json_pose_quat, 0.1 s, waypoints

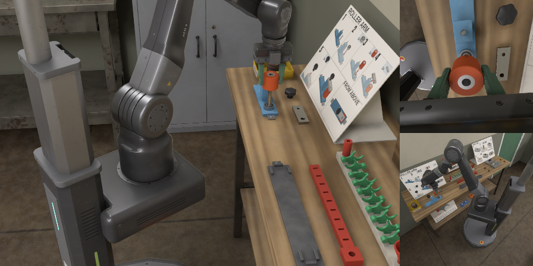R 541 37 113, 0 0 -100, 85 -53 0, 50. Base. Camera -466 -988 888, 48 67 -56, 81 -59 -2
{"arm": {"position": [0.541, 0.037, 0.113], "rotation": [0.000, 0.873, 0.487, -0.001], "gripper": 0.050}, "base": [0.000, 0.000, 0.000]}

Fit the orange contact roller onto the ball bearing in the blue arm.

{"arm": {"position": [0.540, 0.037, 0.112], "gripper": 0.040}, "base": [0.001, 0.000, 0.000]}
